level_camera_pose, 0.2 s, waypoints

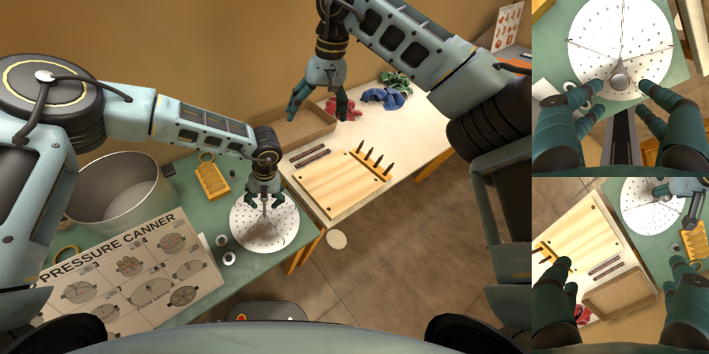R 126 294 426, 0 100 0, -100 0 0, 112, tips 19 -66 131, 19 66 131, -19 66 131, -19 -66 131. L -4 510 295, -1 100 0, 100 1 -1, 40, tips 19 29 131, 19 -28 131, -19 -28 131, -19 28 131. Base. Head 0 53. Camera 683, 0 80 60, 100 0 0
R532574357500600500400500500112t500500500i500500500m500500500r500500500 L499627324499600500600501499040t500500500i500500500m500500500r500500500 B500500500 E500500

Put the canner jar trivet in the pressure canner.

L499631324500600500600500499035t500497500i500505499m500505499r500495499 E499500
